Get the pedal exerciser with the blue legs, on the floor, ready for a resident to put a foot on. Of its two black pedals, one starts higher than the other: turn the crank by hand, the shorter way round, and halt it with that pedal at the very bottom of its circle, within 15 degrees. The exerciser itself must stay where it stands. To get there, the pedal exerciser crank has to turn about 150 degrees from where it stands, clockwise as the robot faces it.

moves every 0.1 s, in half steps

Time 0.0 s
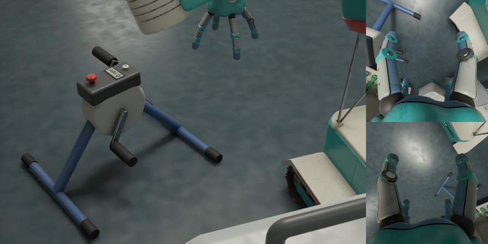C538 R602630570500600501404500474126t500427623i572500623m500572623r428500623e671577591 L521647514500600499596500527126t500573623i573500623m500427623r427500623e486591451

R500498500 L500498500
R500504500e500518500 L500504500e488474510
R501520497e500552500 L499522498497500499500e482474517
R501538497497500499500e498578501 L501544494494500499500e489508512
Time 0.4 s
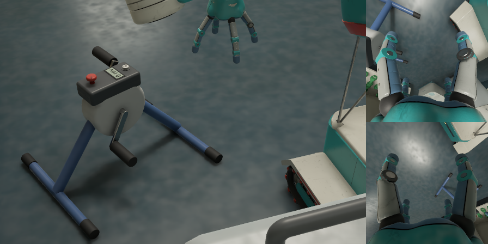C538 R602634570500600500403500474126t500427623i572500623m500572623r428500623e671582591 L521651513500600497596501527126t500573623i573500623m500427623r427500623e484588453

R501546497e497586502 L502558492493500497500e497540509
R500542500e495580503 L503558491493500497500e497546507
R500530500503500501500e493570504 L503546491493500497500e497540507
R500512500e492548503 L501524494e496524505
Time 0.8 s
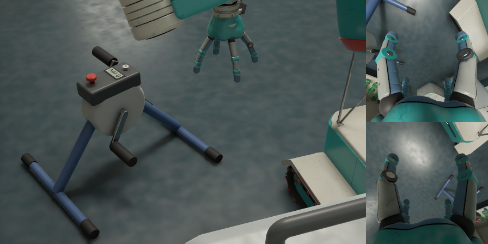C538 R602643570500600500403500474126t500427623i572500623m500572623r428500623e670600592 L522663512502600492596500527126t500573623i573500623m500427623r427500623e483597455

R500498500503500501500e496522501
hold
L501498497
hold
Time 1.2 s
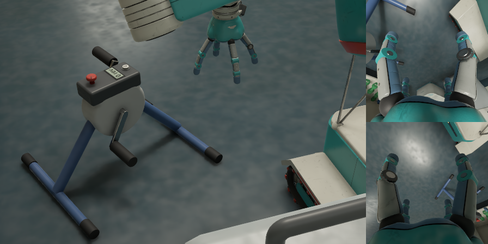C538 R602642570500600501404500474126t500427623i572500623m500572623r428500623e669602592 L522663511502600492596500527126t500573623i573500623m500427623r427500623e483597455

hold
hold
hold
hold
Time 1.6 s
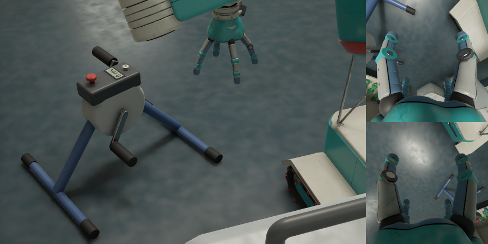C538 R602642570500600500404500474126t500427623i572500623m500572623r428500623e669602592 L522663511502600492596500527126t500573623i573500623m500427623r427500623e483598455

hold
hold
L497498499t500499500i499500500m500501500r501500500
L476506497499502503500t500491500i491500500m500509500r509500500
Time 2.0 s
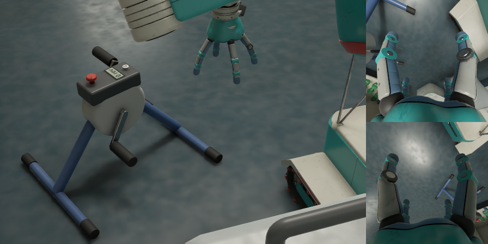C538 R602642570500600500404500474126t500427623i572500623m500572623r428500623e669602592 L521663511502600492596500527126t500572623i572500623m500428623r428500623e483598455

L452518493501506504500t500488500i488500500m500512500r512500500
L428530492503510508500t500489500i489500500m500511500r511500500
L410538490505512511500t500492500i489500500m500511500r511500500
L404544489503514512500t500494500i489500500m500511500r511500500
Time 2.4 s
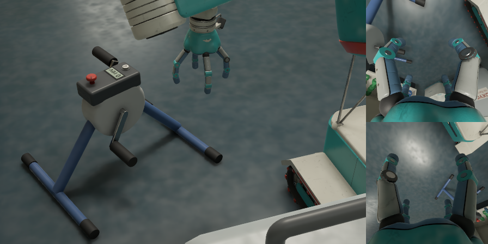C538 R602642570500600500404500474126t500427623i572500623m500572623r428500623e669602592 L504671510495600494598506519102t500558624i557500624m500443624r443500624e484594449

L407548490503516512500t500495500i489500500m500511500r511500500
L406552492504516514500t500495500i490500500m500510500r510500500
L408554491506516513500t500494500i496500500m500504500r504500500
L414560492506516513500t500492500i497500500m500503500r503500500
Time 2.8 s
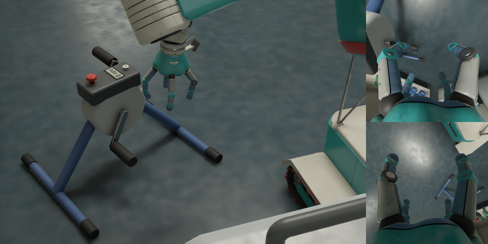C538 R602642570500600500404500474126t500427623i572500623m500572623r428500623e669602592 L484683509486599499599514508085t500551624i547500624m500453624r453500624e486594446

L419566494504518514500t500500499i495500500m500505500r505500500e504530507
L424570497505518516500t500491500i479500497m500521497r521500497e507540510
L430574499505518516500t500498500i499500500m500501500r501500500e511550509
L436584501507520517500t500494499i497500499m500503499r503500499e517562511
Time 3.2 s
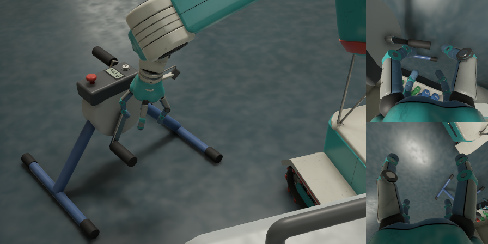C538 R602642570500600500404500474126t500427623i572500623m500572623r428500623e669602592 L467699508476597505597525495069t500545623i538500623m500462623r462500623e487603448

L446586505505520516500t500501500i510500501m500490501r490500501
L462574504504512509500
L476554504
L488528503
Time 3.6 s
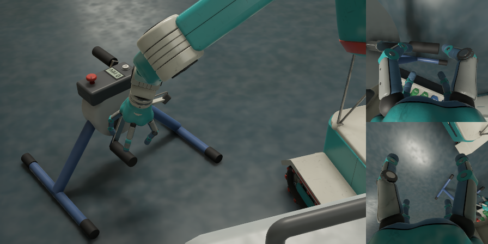C538 R602642570500600500404500474126t500427623i572500623m500572623r428500623e669602592 L459714509471595509595530488077t500546623i545500624m500455624r455500624e491615452

L497508502
L500498500
hold
hold
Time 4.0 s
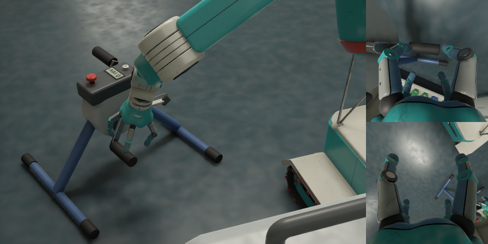C538 R602642570500600500404500474126t500427623i572500623m500572623r428500623e669602592 L459714509471595509595530488078t500546623i546500624m500454624r455500624e491616453

hold
L499494498
hold
hold
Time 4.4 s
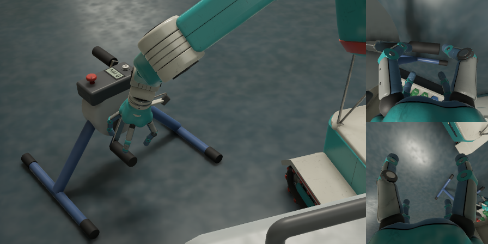C538 R602642570500600500404500474126t500427623i572500623m500572623r428500623e669602592 L459714509471595509595530488078t500546623i546500624m500454624r454500624e491616452

hold
L493518504
L486544507
L479564509
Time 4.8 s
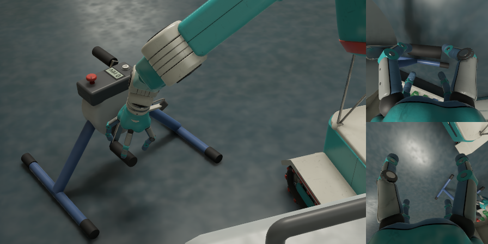C538 R602642570500600500404500474126t500427623i572500623m500572623r428500623e669602592 L457721510471595509595530489078t500546623i546500624m500454624r454500624e492620455

L477570508
L479566509
L483558507t500496500i496500500m500504500r504500500
L486544504t500488500i488500500m500512500r512500500
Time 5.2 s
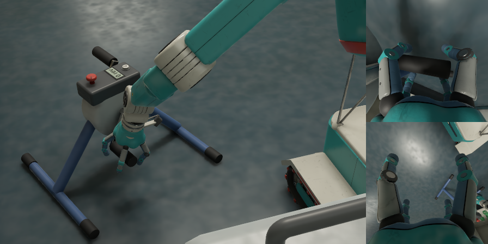C538 R602642570500600500404500474126t500427623i572500623m500572623r428500623e669602592 L452735512471595509595530489074t500544623i544500624m500456624r456500624e497631466

L491532504t500488500
L495514503t500488500i488500500m500512500r512500500
Lt500487500i487500500m500513500r513500500
Lt500487500i487500500m500513500r513500500
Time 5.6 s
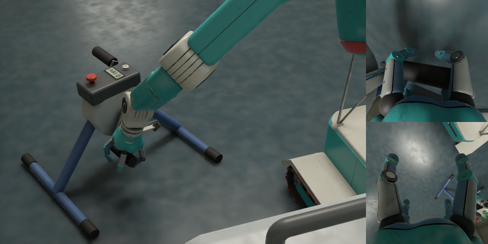C538 R602642570500600500404500474126t500427623i572500623m500572623r428500623e669602592 L451738512470595509595531489043t500528624i529500624m500471624r471500624e499634471

L499498498t500496498i494500498m500506498r506500498
Lt500487494i481500492m500519492r519500492
Lt500496499i495500498m500505498r505500498
Lt500488496i484500494m500516494r516500494
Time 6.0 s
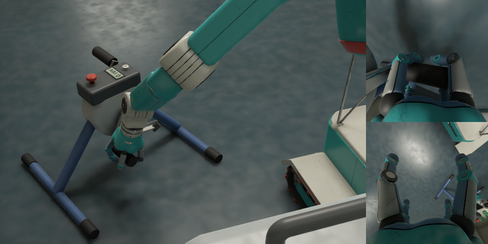C538 R602642570500600500404500474126t500427623i572500623m500572623r428500623e669602592 L451738512470595509595531489020t500517621i517500620m500484620r484500620e499634471

Lt500484492i478500487m500522487r522500487
Lt500482490i475500484m500524484r524500484
Lt500510505i511500506m500488507r487500507
L501494497t500515508i516500509m500484509
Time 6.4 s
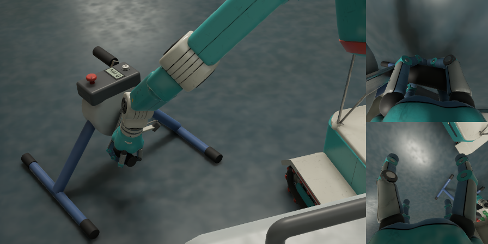C538 R602642570500600500404500474126t500427623i572500623m500572623r428500623e669602592 L451738512470595509595531489010t500512619i511500619m500489619r491500618e499634471

L493486490t500517508i518500509m500482509
L482476483t500506503i509500504m500491504r493500503
L472462475t500499500i501500500m500499500
L466448474t500497498i497500498m500503498
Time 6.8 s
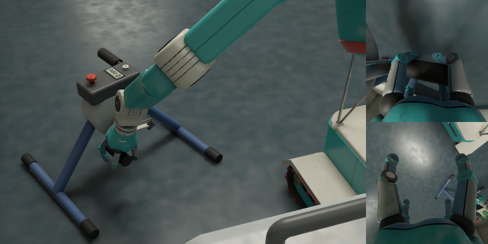C538 R602642570500600500404500474126t500427623i572500623m500572623r428500623e669602592 L447732509470595509594531489031t500522624i524500625m500477625r480500623e497631468

L470440477i496500498e468450466
L477436479t500499499i497500498m500502499e470446465
L483432485t500499500i497500499
L489430491
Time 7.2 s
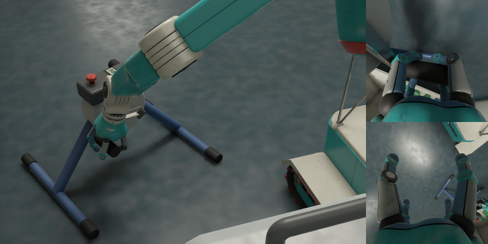C538 R602642570500600500404500474126t500427623i572500623m500572623r428500623e669602592 L442719505470595509595531489027t500520623i521500623m500479623r480500623e491620460

L498430497i498500499
L505430504
L514430510
L520434516
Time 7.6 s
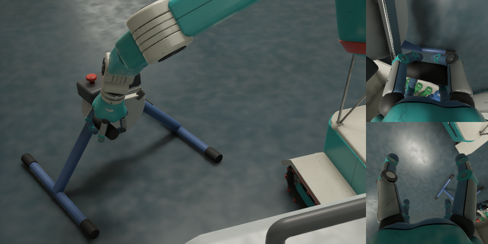C538 R602642570500600500404500474126t500427623i572500623m500572623r428500623e669602592 L444705506470595509595530488027t500520623i520500623m500479623r480500623e487608454

L527438523i499500500
L533444528
L538452532
L543460536e491478508
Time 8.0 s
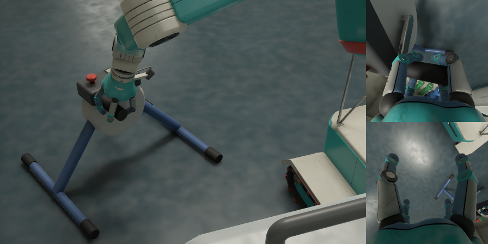C538 R602642570500600500404500474126t500427623i572500623m500572623r428500623e669602592 L451694512470595509595531489029t500520623i519500623m500478624r480500623e484600453

L549470542i501500500m500503499e493490514
L549482542
L540492536m500504499
L532498527
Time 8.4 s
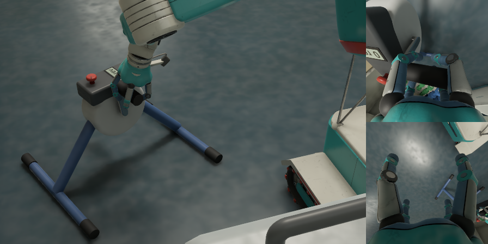C538 R602642570500600500404500474126t500427623i572500623m500572623r428500623e669602592 L461691520471595509595530489027t500520623i520500623m500479623r480500623e483600456

L519500514
hold
hold
hold
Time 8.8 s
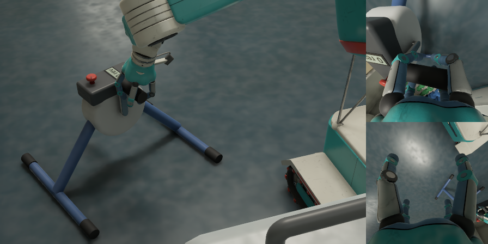C538 R602642570500600500404500474126t500427623i572500623m500572623r428500623e669602592 L462692522471595509595530488026t500520623i520500623m500480623r480500623e484601457

hold
Lt500504500i504500500m500497500r495500500
Lt500513500i513500500m500487500r487500500
Lt500519500i519500500m500477499r481500500
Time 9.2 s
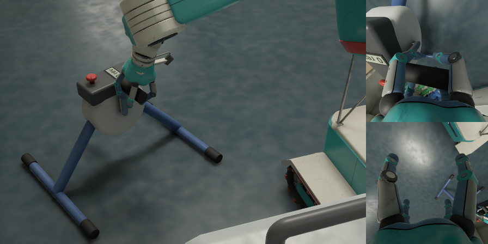C538 R602642570500600500404500474126t500427623i572500623m500572623r428500623e669602592 L462692522471595509595530488040t500528623i527500623m500474623r473500623e484601457

Lm500482500
Li510500500m500490500
hold
L502494499t500503500i504500500m500497500r496500500
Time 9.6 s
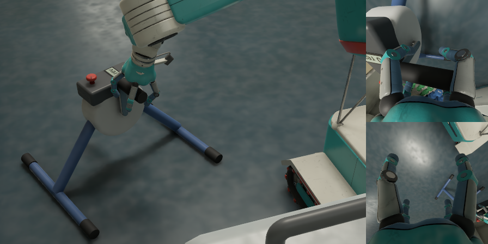C538 R602642570500600500404500474126t500427623i572500623m500572623r428500623e669602592 L462692522471595509595530488065t500539623i539500623m500461623r461500623e484601457

L506474498t500511500i512500500m500489500r488500500
L513450494t500512500i512500500m500488500r488500500
L518424491
L522406490
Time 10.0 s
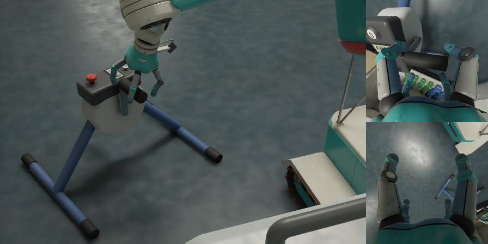C538 R602642570500600500404500474126t500427623i572500623m500572623r428500623e669602592 L465679520471595509595530488088t500551623i550500623m500450623r450500623e482592455

L525398491
L525402491
L517416493
L508436494
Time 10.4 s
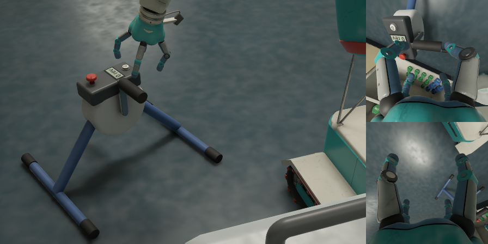C538 R602642570500600500404500474126t500427623i572500623m500572623r428500623e669602592 L470662519471595509595530488089t500552623i551500623m500449623r449500623e483577451

L503462498
hold
hold
L499498498501500502500
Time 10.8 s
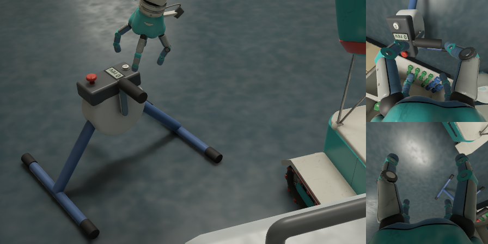C538 R602642570500600500404500474126t500427623i572500623m500572623r428500623e669602592 L471658519471595509595530488089t500552623i551500623m500449623r449500623e483576448

hold
hold
L502498499
hold
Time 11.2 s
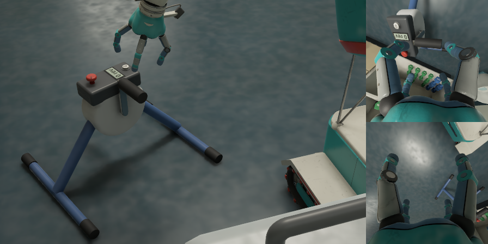C538 R602642570500600500404500474126t500427623i572500623m500572623r428500623e669602592 L471658519471595510594530488089t500552623i551500623m500449623r449500623e484576448

hold
hold
hold
hold
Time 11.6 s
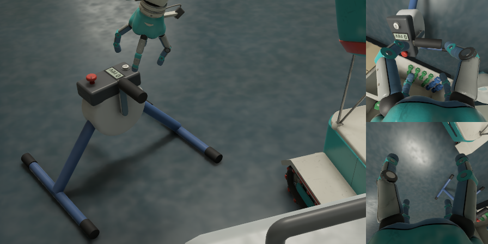C538 R602642570500600500404500474126t500427623i572500623m500572623r428500623e669602592 L471658519471595510594531488089t500552623i551500623m500449623r449500623e484577448

done
